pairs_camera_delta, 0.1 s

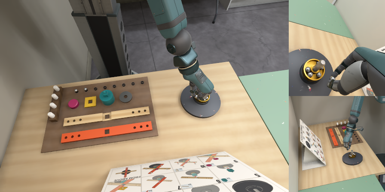R 205 0 598, 5 51 86, 74 56 -37, 3, tips 16 33 124, 16 57 126, 7 45 63. Base. Camera 605, -5 -51 -86

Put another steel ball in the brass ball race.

position x=+6 y=+1 z=-1 rotation rx=-0.2 ry=+0.3 rz=-0.3 grip=-3 thumb thumb_x=+1 thumb_y=+10 thumb_z=-3 index index_x=+2 index_y=-11 index_z=-4 middle middle_x=+0 middle_y=+0 middle_z=+0 | base forward=+0 left=+0 turn_left=+0.0
